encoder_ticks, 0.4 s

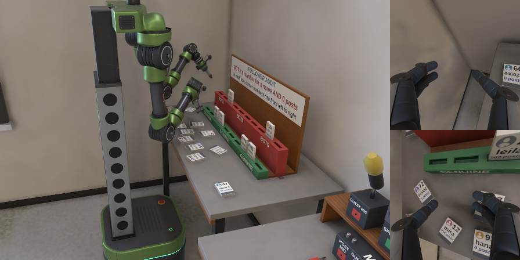R joints -44 -1 121 34 -69 123, 390 161 95, 32 33 -89, 15 -94 -30, 65, tips 0 -41 145, 12 41 147, -12 41 147. L joints 34 19 115 29 -104 64, 581 515 193, 55 50 -66, 26 -86 -43, 65, tips 0 42 145, 12 -40 147, -12 -40 147. Torso joints 566. Base. Camera -176 -1625 824, 27 86 -43, 96 -29 1
1548,2037,3429,2432,1262,3448,65,0,-41,145,12,41,147,-12,41,147,2435,2260,3355,2379,860,2772,65,0,42,145,12,-40,147,-12,-40,147,566,0,0,2048

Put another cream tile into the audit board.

1586,2095,3401,2354,1094,3639,65,0,-41,145,12,40,147,-12,40,147,2343,2425,3007,2492,766,2981,66,0,41,145,12,-41,147,-12,-40,147,566,0,0,2048
